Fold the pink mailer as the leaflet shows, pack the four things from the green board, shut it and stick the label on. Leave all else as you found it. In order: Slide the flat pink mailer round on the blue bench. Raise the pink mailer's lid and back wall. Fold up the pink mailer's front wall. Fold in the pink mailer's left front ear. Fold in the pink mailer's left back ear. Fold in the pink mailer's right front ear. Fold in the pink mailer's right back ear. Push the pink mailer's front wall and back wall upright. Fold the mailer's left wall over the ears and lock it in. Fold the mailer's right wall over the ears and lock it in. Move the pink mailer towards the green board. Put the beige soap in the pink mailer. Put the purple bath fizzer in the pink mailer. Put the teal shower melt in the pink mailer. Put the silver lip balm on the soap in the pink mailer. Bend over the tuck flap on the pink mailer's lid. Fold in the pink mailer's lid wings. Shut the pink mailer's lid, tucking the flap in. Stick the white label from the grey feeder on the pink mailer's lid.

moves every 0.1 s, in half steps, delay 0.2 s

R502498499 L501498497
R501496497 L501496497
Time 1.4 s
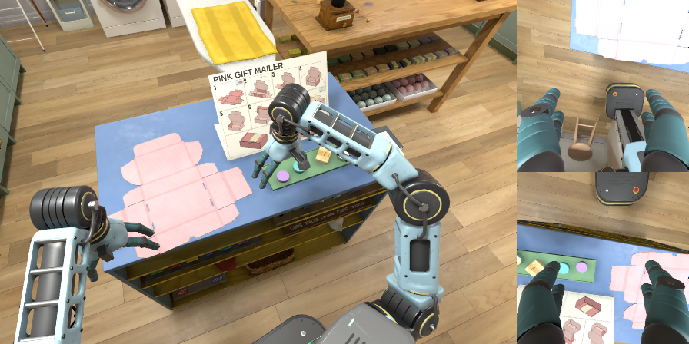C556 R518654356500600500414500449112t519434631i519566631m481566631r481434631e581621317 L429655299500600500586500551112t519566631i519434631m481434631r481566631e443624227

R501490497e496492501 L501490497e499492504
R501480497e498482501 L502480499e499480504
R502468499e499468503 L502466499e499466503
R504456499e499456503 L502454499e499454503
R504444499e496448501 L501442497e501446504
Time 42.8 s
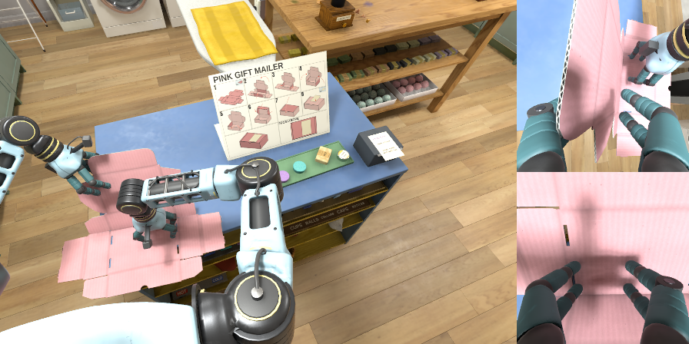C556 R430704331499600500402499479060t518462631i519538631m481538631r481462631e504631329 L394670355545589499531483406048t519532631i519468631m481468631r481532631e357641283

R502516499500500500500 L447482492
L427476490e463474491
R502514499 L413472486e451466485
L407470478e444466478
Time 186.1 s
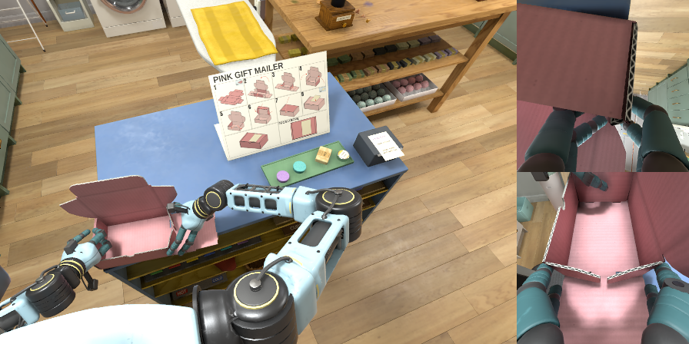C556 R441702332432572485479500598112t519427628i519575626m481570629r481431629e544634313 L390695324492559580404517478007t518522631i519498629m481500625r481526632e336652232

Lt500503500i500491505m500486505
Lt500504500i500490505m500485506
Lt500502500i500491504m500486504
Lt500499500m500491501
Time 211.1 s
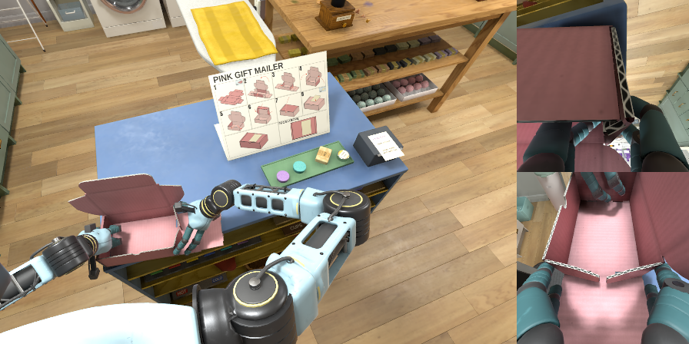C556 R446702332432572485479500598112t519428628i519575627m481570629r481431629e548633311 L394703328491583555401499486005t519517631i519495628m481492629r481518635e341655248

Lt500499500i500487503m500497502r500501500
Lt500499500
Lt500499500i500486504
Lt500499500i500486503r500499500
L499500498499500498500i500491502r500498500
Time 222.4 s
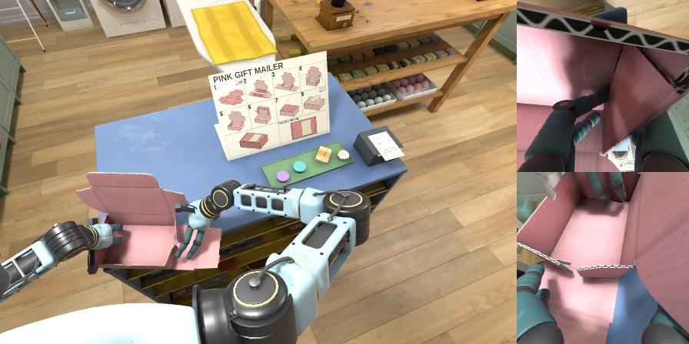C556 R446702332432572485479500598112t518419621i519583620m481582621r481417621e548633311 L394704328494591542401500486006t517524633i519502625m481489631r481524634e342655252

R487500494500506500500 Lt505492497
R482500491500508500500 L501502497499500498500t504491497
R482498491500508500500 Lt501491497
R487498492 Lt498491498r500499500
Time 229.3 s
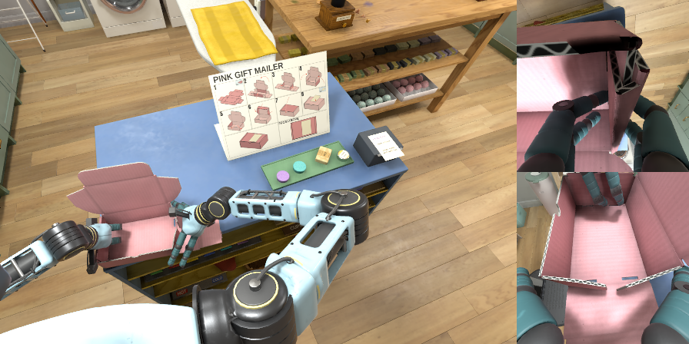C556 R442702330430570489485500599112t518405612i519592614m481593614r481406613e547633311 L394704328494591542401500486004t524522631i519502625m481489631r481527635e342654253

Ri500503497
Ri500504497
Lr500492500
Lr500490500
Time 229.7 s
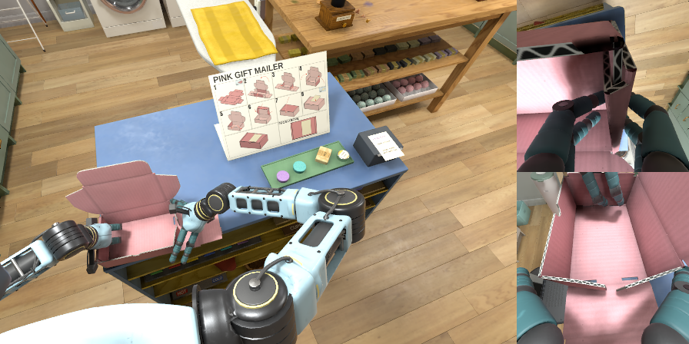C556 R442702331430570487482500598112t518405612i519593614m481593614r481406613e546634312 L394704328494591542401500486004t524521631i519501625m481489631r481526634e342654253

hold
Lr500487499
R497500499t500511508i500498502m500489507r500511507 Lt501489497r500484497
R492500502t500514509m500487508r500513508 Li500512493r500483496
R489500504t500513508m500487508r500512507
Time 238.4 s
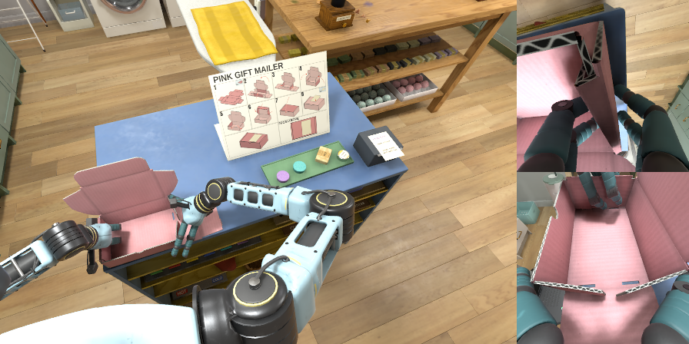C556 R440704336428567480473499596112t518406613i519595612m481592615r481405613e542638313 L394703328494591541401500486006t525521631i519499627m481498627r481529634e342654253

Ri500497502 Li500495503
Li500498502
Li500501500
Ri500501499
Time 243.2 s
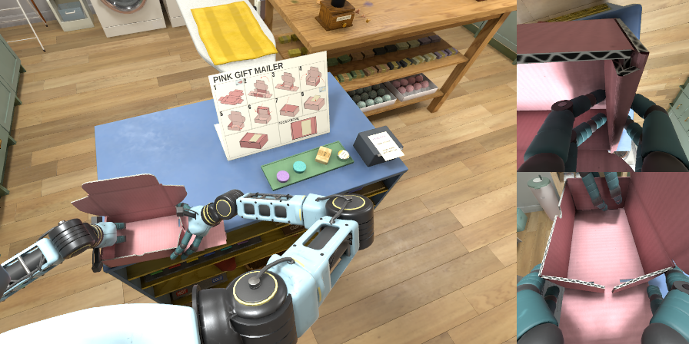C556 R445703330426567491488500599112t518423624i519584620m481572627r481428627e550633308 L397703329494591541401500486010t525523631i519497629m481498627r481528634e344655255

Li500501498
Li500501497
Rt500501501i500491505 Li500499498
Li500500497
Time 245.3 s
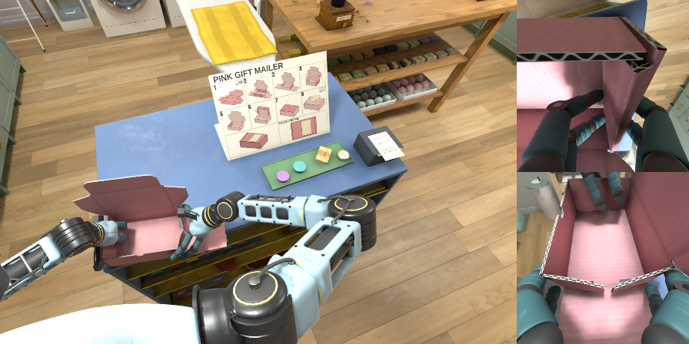C556 R446703329426566492489500599112t518424625i519583621m481570627r481430627e550633308 L398703330494591541401500486014t525523631i519493628m481497628r481528634e345655256

L499500509i500506499
L501500508i500506499
L501500508i500506498
L501500508
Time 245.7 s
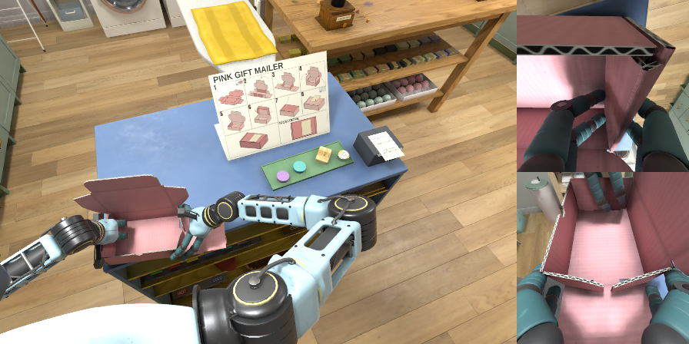C556 R446703329426566492490500599112t518424625i519583621m481570627r481430627e550633308 L398703331494591541401500486011t525524631i519497628m481497628r481528634e345655256

L500500506
L500500506
hold
hold
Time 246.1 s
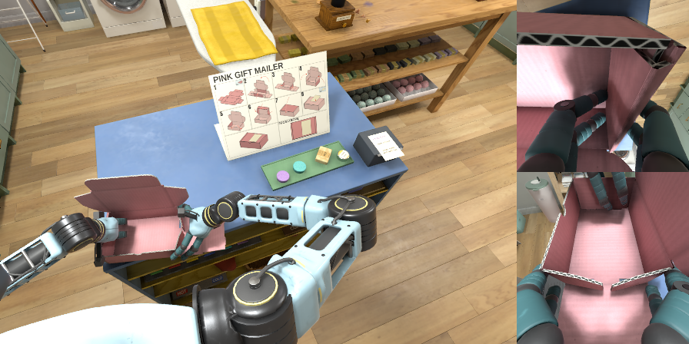C556 R446703329426566492490500599112t518424625i519583621m481570627r481430627e550633308 L397703333494591541401500486009t525525631i519500628m481497629r481528634e345655257

hold
L502500499
hold
Lt495494499i500502496m500500499
Lt493489498i500501497
Lt493484496i500500497
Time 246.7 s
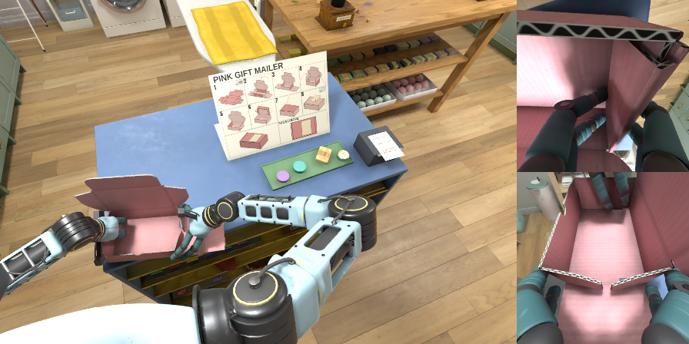C556 R446703329426566492490500599112t518424625i519583621m481570627r481430627e550633308 L397703333494591542401500486009t525525631i519500628m481497629r481528634e345655257

Lt493480494i500502497
Lt494477492i500505495
Lt495477491i500509493m500501500
Ri500490506
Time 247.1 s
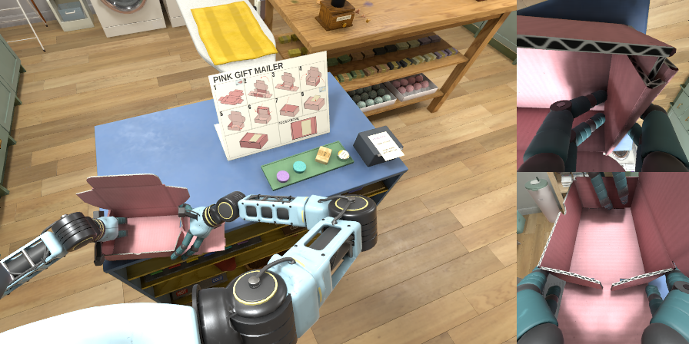C556 R446703330426566493490500600112t518424625i519584620m481570627r481430627e551633308 L397704333494591542401500486006t517520631i519499626m481496628r481528634e345655257

Lt505501500i500507496
Lt507502500i500512493m500503499
Lt507502500i500513491m500504499
Lt507496498i500513490m500502499
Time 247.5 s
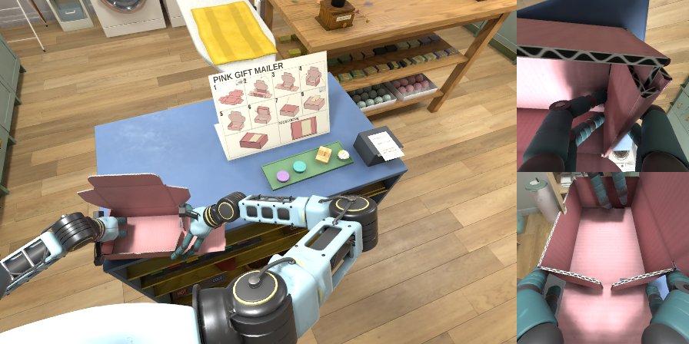C556 R446703329425566493490500600112t518424625i519584620m481570627r481430627e551633308 L397704333494591542401500486006t518523632i519501624m481497628r481528634e345655257

Lt504490497i500512490m500499500
Lt501484496
hold
hold
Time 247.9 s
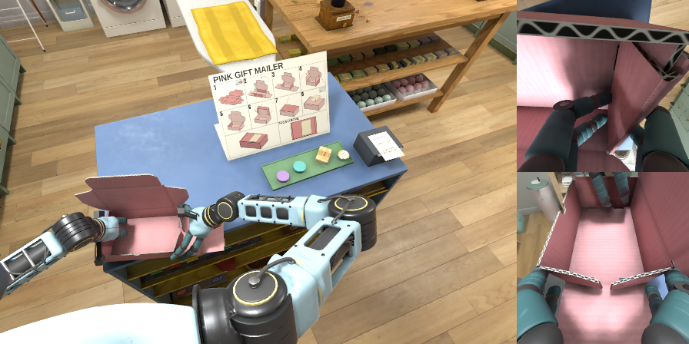C556 R446703329426566492489500599112t518424625i519583621m481570627r481430627e550633308 L397703333494591542401500486004t523525631i519505622m481498628r481528634e345655257

Lt500501500i500492506m500489503
Li500489506
Li500487507
Ri500492505 Li500487506
hold
Li500497503
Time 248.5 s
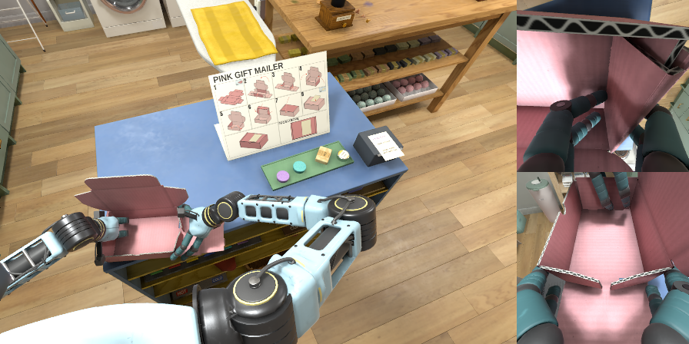C556 R445703329426566492489500599112t518424625i519583621m481570627r481430627e550633308 L398703333494591542401500486015t523528632i519497627m481488630r481528634e345655257

hold
hold
Li500510497
Li500512496
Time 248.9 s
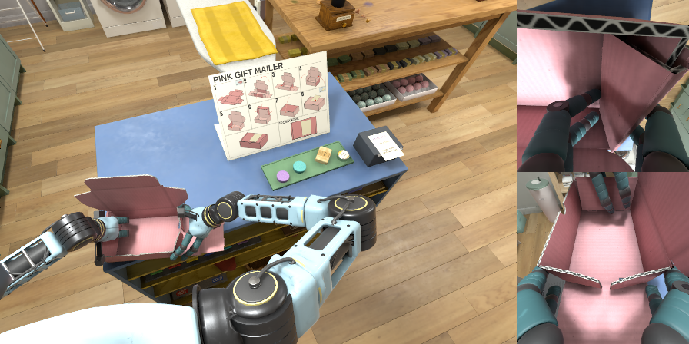C556 R445703329426566492489500599112t518424625i519582621m481570627r481430627e550633308 L398703333495591542401501486022t523529632i519490631m481487631r481528634e345655257

Li500513495
Li500513494
hold
Li500506496
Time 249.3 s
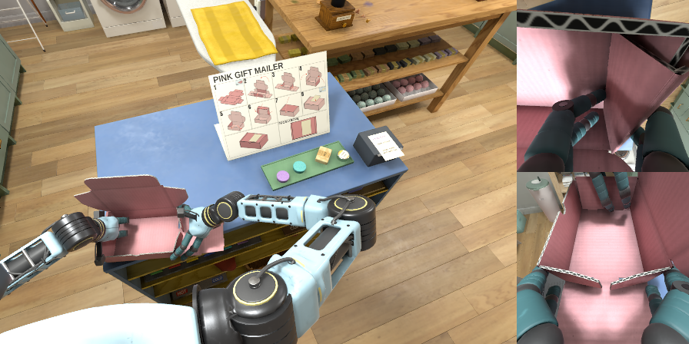C556 R445703329426566492489500599112t518424625i519582621m481570627r481430627e550633308 L398703333495591542401500486015t523529632i519498629m481487631r481528634e345655257

hold
hold
L499498498503500501500
L499498498505502503500
L499498498508502504500
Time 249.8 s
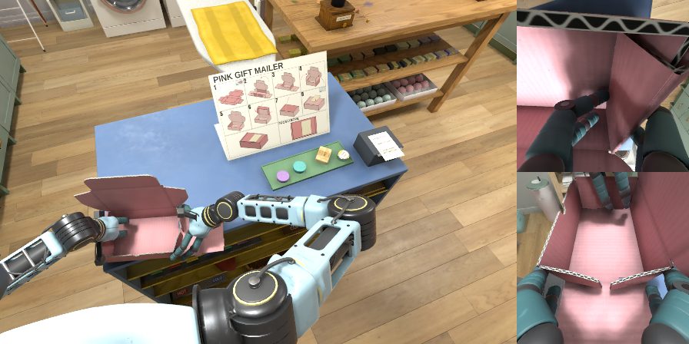C556 R445703329426566492489500599112t518424625i519582621m481570627r481430627e550633308 L398703333494591542401500486011t523529632i519501627m481487631r481528634e345655257

L499498498509502503500
L499498496509502503500
L499498496509502503500i500490504
L501498496510502505500i500486505
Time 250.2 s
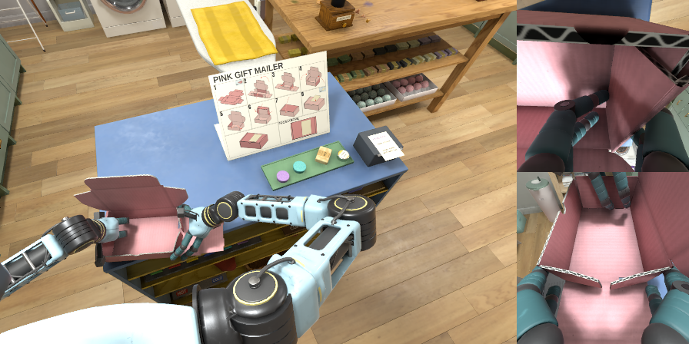C556 R445703329426566492489500599112t518424625i519582621m481570627r481430627e550633308 L397703333493589545401499487011t523529632i519501627m481487631r481528634e345655257

L501498497510502505500i500486505
L501498497510502505500i500488503
L499498498509500503500i500493502
L499498498509500503500i500499501
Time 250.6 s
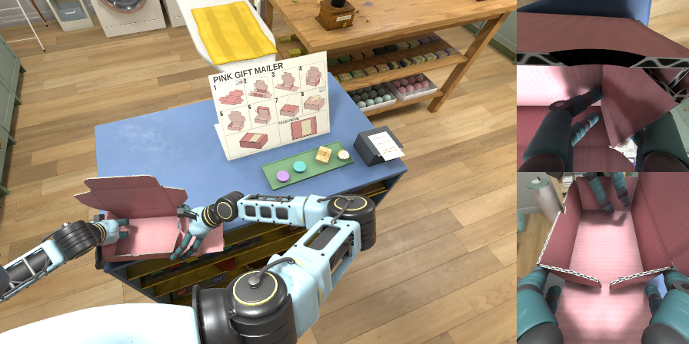C556 R445703329426566492489500599112t518424625i519582621m481570627r481430627e550633308 L397703333492586550401497488021t523528632i519491630m481487631r481528634e345656255

L499500498509500503500
L499500498510502505500
Rt500508505i500486507m500493504r500507504 L499500496510502505500
L499500496510502505500
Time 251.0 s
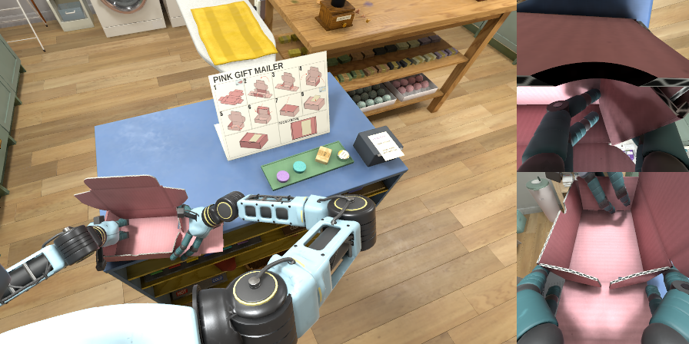C556 R445703329426566492489500599112t518424625i519582622m481570627r481430627e550633308 L397703333490584554401496488023t523528632i519489631m481487631r481528634e344656254

L499500496510502505500
Rt500506503i500487506m500495502r500505502 L499500498510502505500
Ri500486507m500495502r500505502 L499498498510502505500
Rt500509504i500482508m500491503r500509503
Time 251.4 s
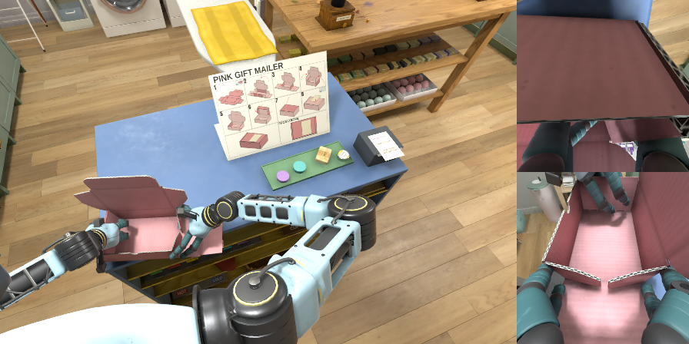C556 R445703329426566492489500599112t519428628i519579623m481564631r481436631e550633308 L397702333489581558401494489022t523528632i519490631m481487631r481529634e344656253

Rt500510504i500480509m500490503r500510503
Rt500509504i500485507m500492502r500508502
Rt500507503i500489505m500498501r500503501
Rt500506503i500493504m500501500r500501501
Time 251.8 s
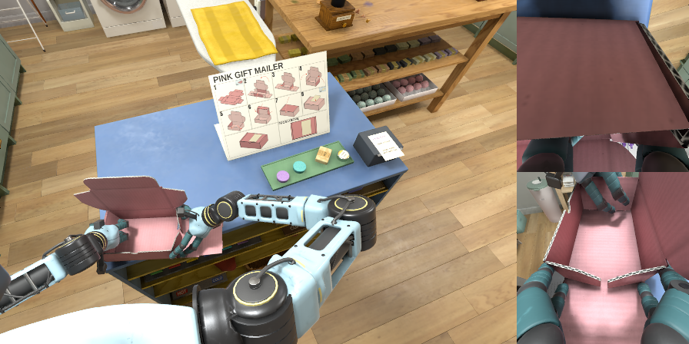C556 R445703329426566492489500599112t519429628i519577624m481559633r481440633e550633308 L397702333488578561401493490022t523528632i519490631m481487631r481529634e344656252

Rt500505502i500495503m500504499r500498500
Rt499504502i500496503m500506499r500496499 Lt496492500
Ri500495503m500506498r500495498 Lt494482499
Ri500495503m500505498r500495498
Rt500503501r500494498
Ri500495503m500504498 Li500502500
Ri500494504 L504502499500500500500t499488497
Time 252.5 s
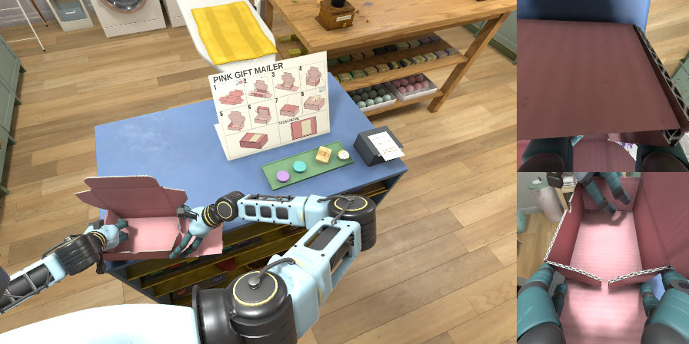C556 R446703329426566492489500599112t519429629i519580623m481565631r481437632e550633308 L397702333488578561401493489019t519523634i519488632m481487631r481529634e343656252

Rr500498499
hold
Rt500505502i500488506m500494502r500505501
Rt500511504i500478509m500483505r500517504
Rt500519506i500465512m500469506r500531506
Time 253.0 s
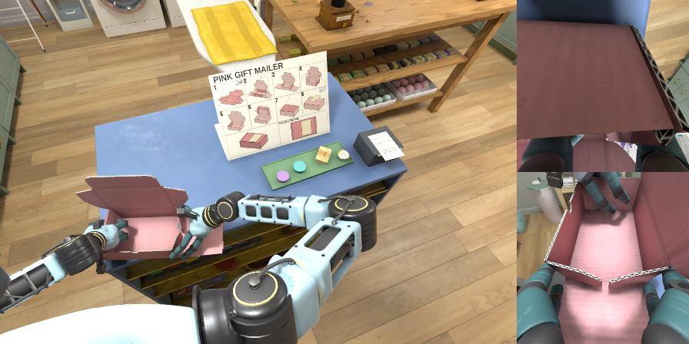C556 R446703329426566492489500599112t519430629i519581623m481567630r481433630e550633308 L397702333488578561401493489019t519523634i519487632m481487631r481528634e343656252

Ri500469511m500474505r500526505
Rt499512504i500479508m500486503r500515503
Rt500508503i500485506m500495501r500509502
Rt500506502i500490505m500500501r500505501
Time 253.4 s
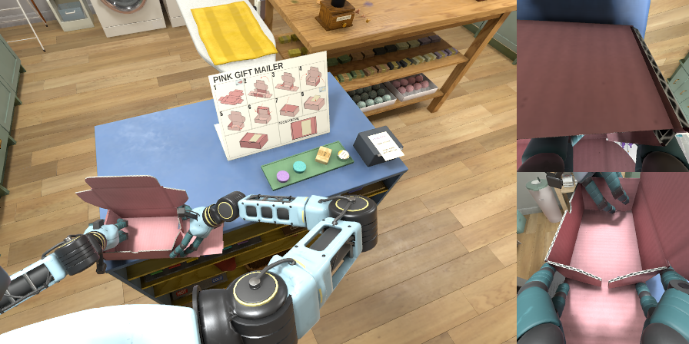C556 R446702329426566492489500599112t519431629i519579623m481557633r481441633e551633308 L397702333488578561401493489019t519523634i519488632m481487631r481528634e343656252

Rt500504502i500493504m500504499r500499500
Ri500494503m500506498r500497499 L503500497
Rt500503502m500507498r500495499 L504498499
Rt500503501i500494503m500508497r500495498
Rt500503501r500495498 L504496499
Rm500508498r500495498 L501496497
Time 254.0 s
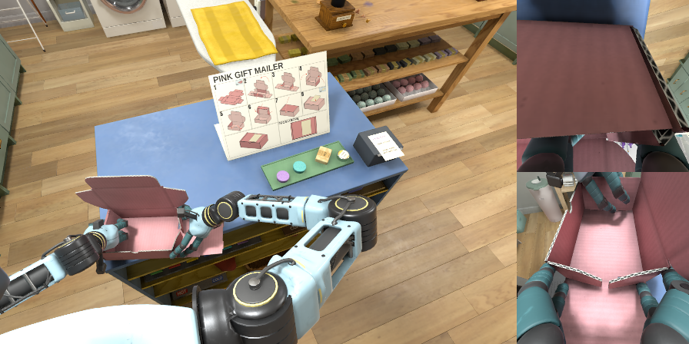C556 R446702329426567492489500599112t519430629i519580622m481559633r481439633e550633308 L397702333488578561401493489019t519523634i519487632m481487631r481528634e343656252

Rt500502501m500506498r500495498
Ri500495503 L499498496499502498500
hold
L497500497501502497500
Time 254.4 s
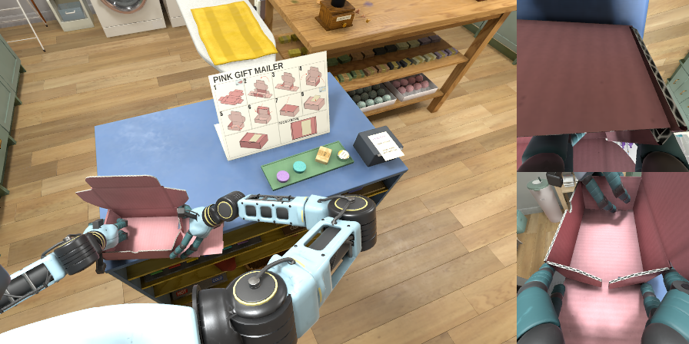C556 R446703329426566491489500599112t519429629i519581622m481565631r481434631e550633308 L396702333488578561401493489019t519522634i519487632m481487631r481528634e343656251

Ri500494504m500502499 L497500497501502497500
Rm500502499
L497500499499502498500
Ri500491505m500499500r500501500
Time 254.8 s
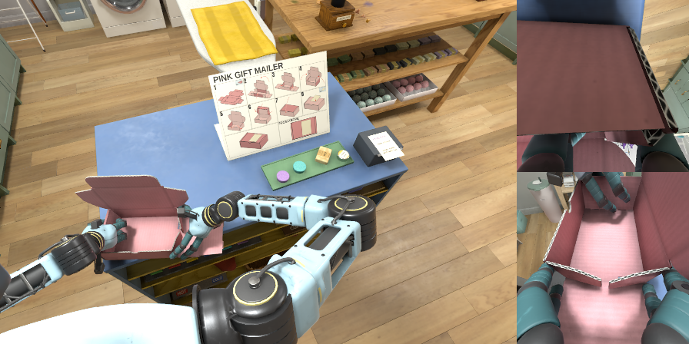C556 R445703329426566491489500599112t519429629i519581622m481567630r481433630e550633308 L396702333490578562401495490018t519521634i519487633m481487631r481528634e342655250

Rt500504502i500490506m500497501r500502501 L499500498
Rt500507503i500485508m500492503r500508503
Rt500508503i500484508m500490503r500510503
Rt500506502i500486507m500495502r500505502
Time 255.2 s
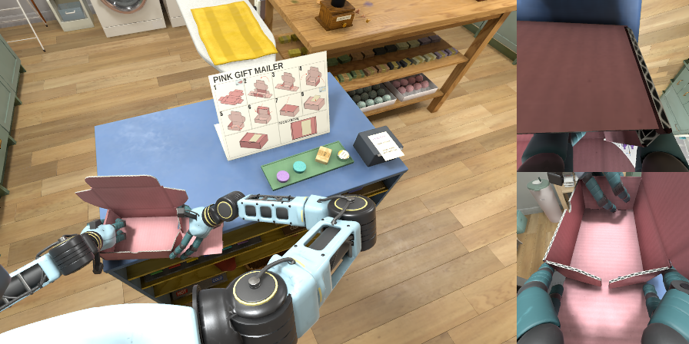C556 R445703329426566491489500599112t519429629i519581622m481567630r481433630e550633308 L395702333491578561401496491018t519520634i519486633m481487631r481528634e342655250

Rt500504502i500491505m500499501
Ri500494503m500502499r500498499 Li500507497
Rt500503502i500495503m500503499r500497499 Li500514494
Rt500503501m500504499r500496499
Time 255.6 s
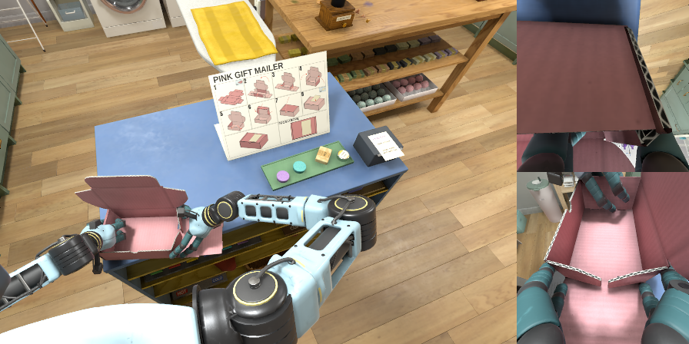C556 R446703329426566492489500599112t519430629i519580623m481562632r481438632e550633308 L395702333491578561401496491018t519520634i519486633m481487631r481528634e342655250

Ri500495503r500496499 Li500510496
Rm500503499 Li500504498
Rm500503499r500497499
Rt500502501r500497499 Li500504498
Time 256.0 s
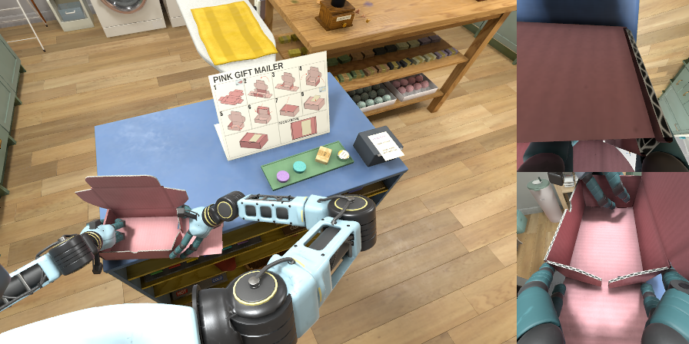C556 R446703329426566492489500599112t519430629i519581622m481565631r481435631e550633308 L395702333491578561401495491009t518519633i519494630m481487631r481528634e342655250

hold
Ri500495503m500503499r500497499
hold
hold
Rt500504502i500493504m500498500r500502500 Li500505497
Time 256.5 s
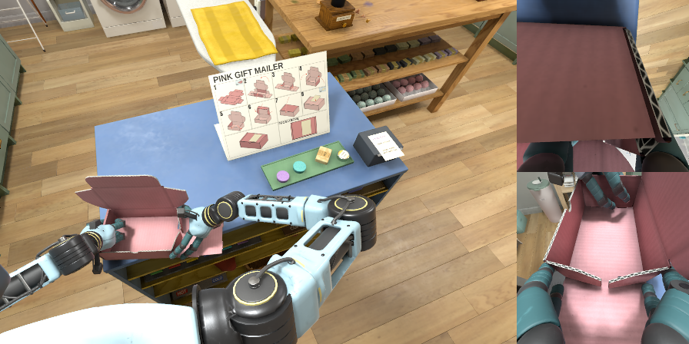C556 R446703329426566492489500599112t519429629i519581622m481566631r481432630e550633308 L395702333490578561401495491009t518519633i519494630m481487631r481528634e342655250

Rt500507503i500486507m500493502r500508502 Li500511494
Rt500510504i500482509m500486504r500514504
Rt499508503i500485507m500488503r500510503 Li500509495
Rt500506502i500491505m500494502r500506502 Li500505497
Rt500505502i500493503m500498501r500500501
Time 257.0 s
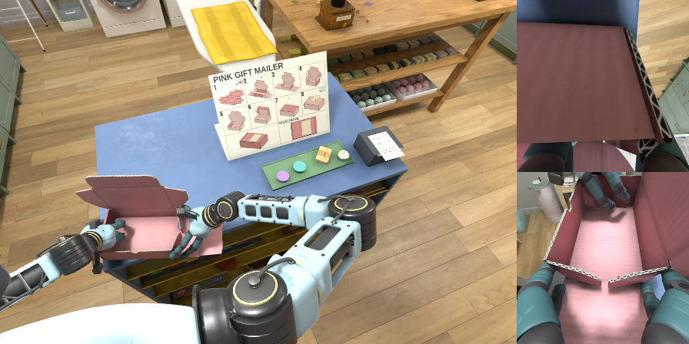C556 R446703329426566492489500599112t519430629i519579624m481563632r481439632e550633308 L395702333490578561401495491005t518519633i519497628m481487631r481528634e342655250

Rt500505502i500494503m500501500r500498500
Rt500504502i500495503m500502500r500497499
Rm500502499r500496498
Rt500503501i500495503m500502499r500496498
Rm500503499r500495498
Ri500495503m500503499
hold
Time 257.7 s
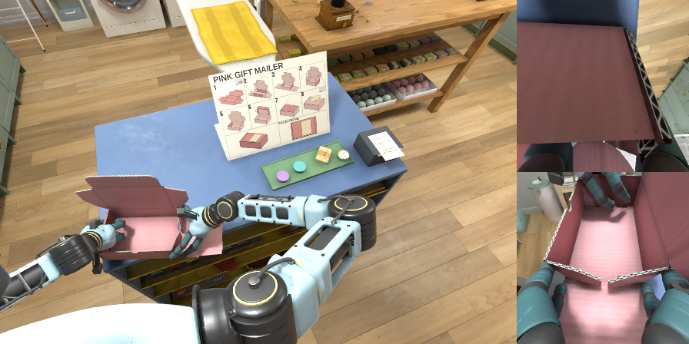C556 R446703329426566492489500599112t519429628i519580623m481565631r481437632e550633308 L395702333490578561401495491005t518519633i519497628m481487631r481528634e342655250

hold
Rm500501499r500498499 L503498497504502499500
L503498497506502500500
Rm500500499r500499500 L503498497510500499500
Rm500501500 L503500497510500499500
Rm500502499r500498499 L503498497510500499500
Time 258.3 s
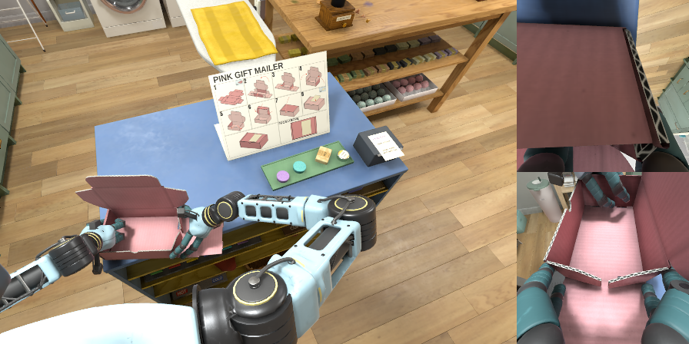C556 R446703329426566492489500599112t519429628i519580623m481565631r481436631e550633308 L395702333491577563401495491005t518518633i519497628m481487631r481528634e341655250

Rr500497499 L503498497511500501500
Rm500502499 L503498497511500501500
L503498497511500501500
L503500497513500500500
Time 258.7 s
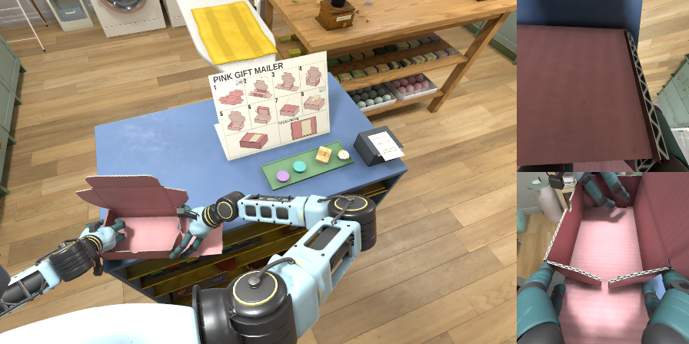C556 R446703329426566492489500599112t519430629i519580623m481566630r481436631e550633308 L395702333490574567401495491005t518518633i519497628m481487631r481528634e341655248

Rt500502501m500501500r500498499
L503498497508500499500
L503498497
Rt500504502i500492504m500498501r500500499
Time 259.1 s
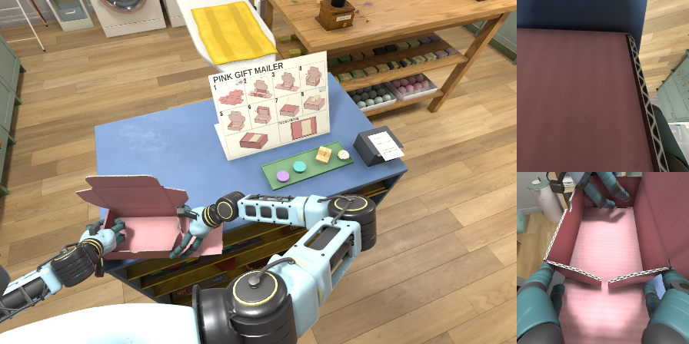C556 R446703329426566492489500599112t519429628i519580623m481568630r481434631e550633308 L395702333490570571401495491005t518518633i519497628m481487631r481528634e341656247

Rt500507503i500487507m500492503r500506502
Ri500486507m500491503r500507503
Rt500506502i500488506m500494502r500505502
Rt500504502i500493504m500499501r500501501
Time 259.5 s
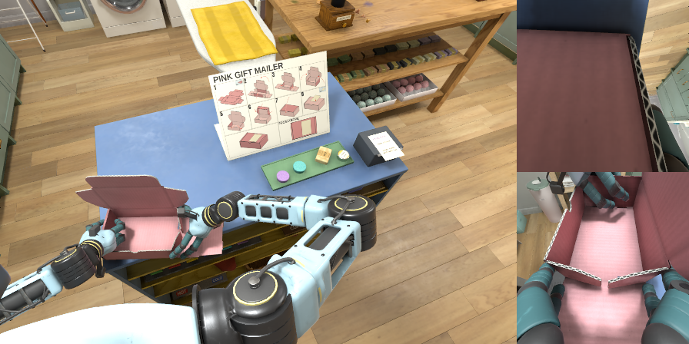C556 R446703329426566492489500599112t519430629i519580623m481565631r481436631e550633308 L395702333490569571401495490005t518518633i519497628m481487631r481528634e341656246

Ri500494503m500501500r500499500 L503500497504502499500
Rt500503501i500495503m500502499r500498499 L504502499506502500500
Rm500502499r500498499 L504506499508500499500
Rr500498499 L502506499508500499500
Ri500495503m500502499r500498499 L502506499508500499500
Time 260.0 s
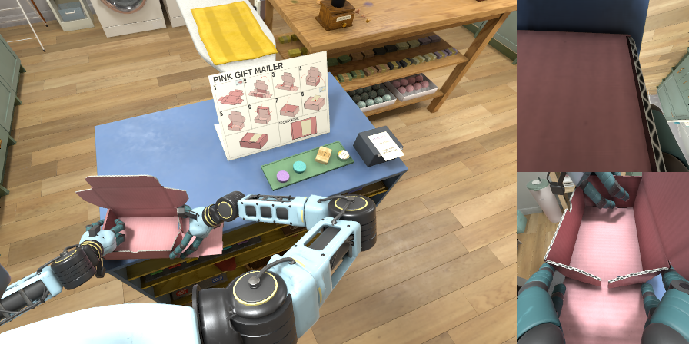C556 R446703329426566492489500599112t519430629i519580623m481565631r481436631e550633308 L395702333490568573401495491005t518518633i519497628m481487631r481528634e341656245

Rt500503502i500494504m500499500r500501500 L502506499508500499500
Rt500504502i500492504m500497501r500503501
Rm500498501r500503501
Rt500506502i500490505m500493502r500507502
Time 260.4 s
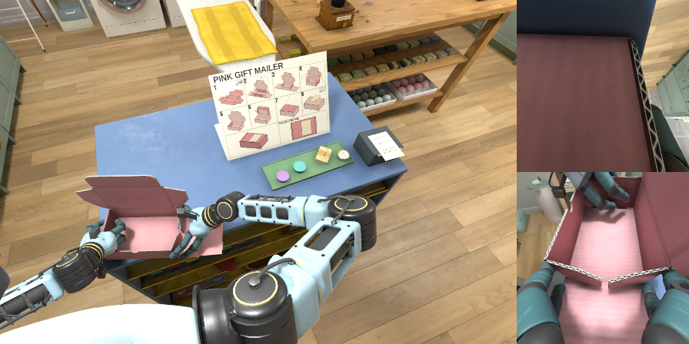C556 R446703329426566492489500599112t519430629i519581622m481566631r481436631e550633308 L395702333490565575401495490005t518518633i519497628m481487631r481528634e341656245

Rt500504502i500492504m500496501r500503501
Ri500493504m500499500r500500501
Rm500501500r500498500 L502506499
Rt500503501i500494503m500502499r500497499
Rm500502500 L502504499502500499500
Ri500495503m500502499r500497498 L502504499497502499500
Rt500502501 L502502499492502496500
Rm500502499r500497499 L502500499491502497500
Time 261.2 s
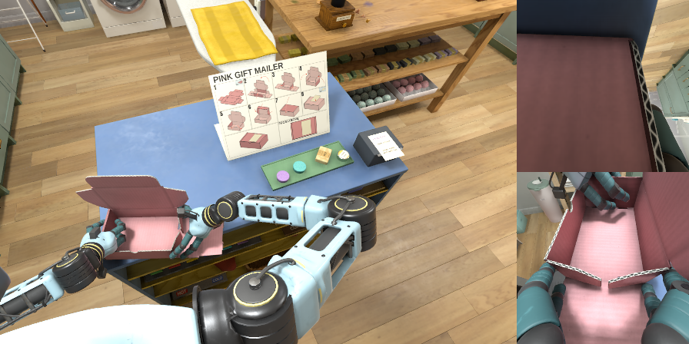C556 R446703329426566491489500599112t519430629i519580622m481566631r481436631e550633308 L395702333490566575401496490005t518518633i519497628m481487631r481528634e341656245

L502498499490500495500
Rr500497499 L502496499490500495500
L501496497489500493500
Rm500502499 L499496498489500493500
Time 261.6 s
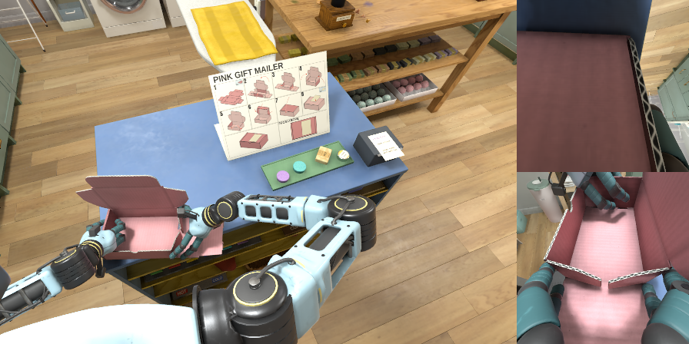C556 R446703329426566492489500599112t519429629i519581622m481566630r481433630e550633308 L395703333491570571400497491005t518518633i519497628m481487631r481528634e341656246

L499496498491502490500
L500496500490502489500
L500496500490502489500
L500496500489500487500
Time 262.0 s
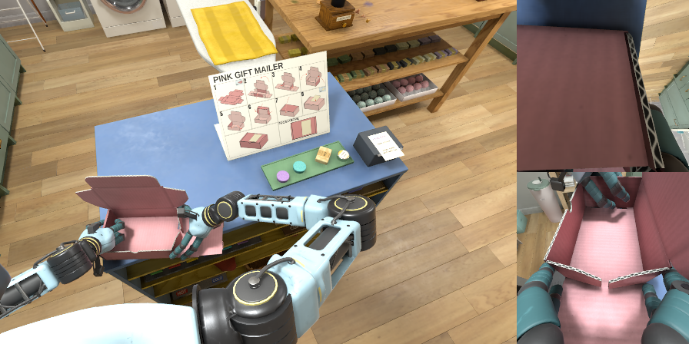C556 R445703329426566491489500599112t519429629i519581622m481566630r481432630e550633308 L395702333494574567400500491005t518518633i519497628m481487631r481528634e340654247

L500498500491500486500
L500498500491500486500
L500498500493500485500
Ri500494504 L500498500493500485500
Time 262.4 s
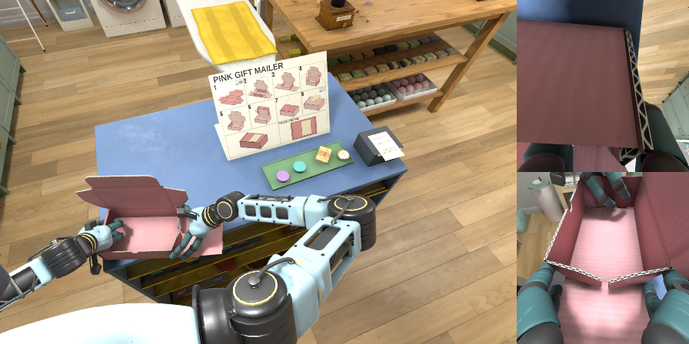C556 R445703329426566491489500599112t519429629i519581622m481567630r481432630e550633308 L395702333498577563400505491005t518518633i519496628m481487631r481528634e339653247

hold
hold
hold
hold
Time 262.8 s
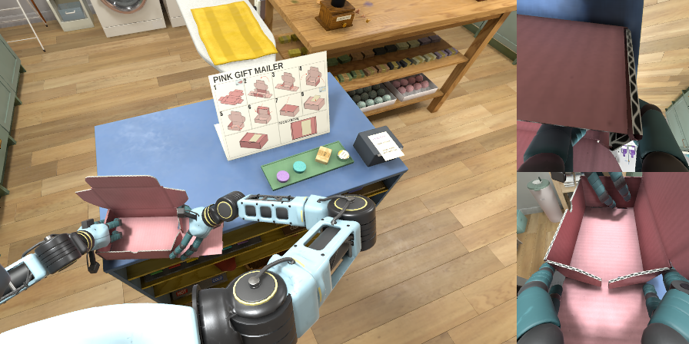C556 R445703329426566491489500599112t519429629i519581622m481567630r481432630e550633308 L394702333504580560401511491006t518518633i519496628m481487631r481528634e338652247

hold
L503496497500506500500
L503496497502510499500
L503496497502512499500
L503498497504514499500
